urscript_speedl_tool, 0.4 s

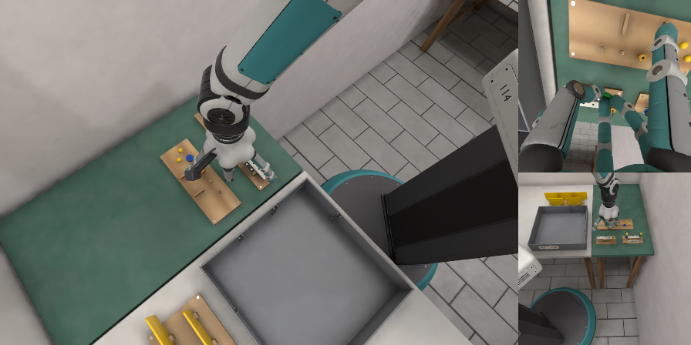R -38 598 258, 0 100 0, 7 0 100, 11, tips 0 -14 146, 95 -31 143, 9 13 147, -6 9 146, -91 -30 144. Camera 1458, 4 93 37, 100 -4 0

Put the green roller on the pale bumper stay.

speedl(in_tool([-0.036, 0.111, -0.004, 0.01, 0.01, 0.55]), a=5)
rq_move(255)
set_thumb([0.000, 0.000, 0.000])
set_index([0.004, -0.001, -0.002])
set_middle([-0.001, -0.003, -0.001])
set_ring([0.000, 0.000, 0.000])
set_little([0.003, 0.000, 0.003])
